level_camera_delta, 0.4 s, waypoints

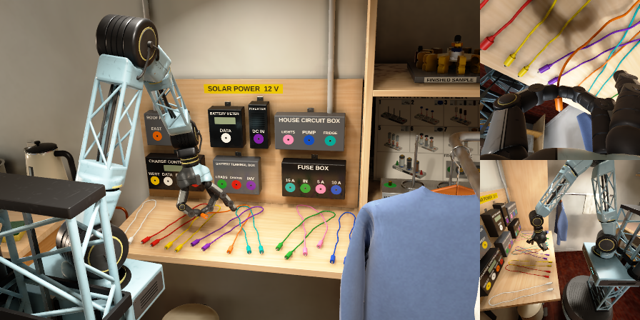R -165 730 1437, 14 99 -10, 92 -10 37, 0, tips 0 -15 158, 30 104 172, 0 5 161, -30 104 172. Base. Camera 836, -2 35 94, 100 5 0

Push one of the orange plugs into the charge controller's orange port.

R470493523498443504500t500514491i500500500m500477483r500501499 B500500500
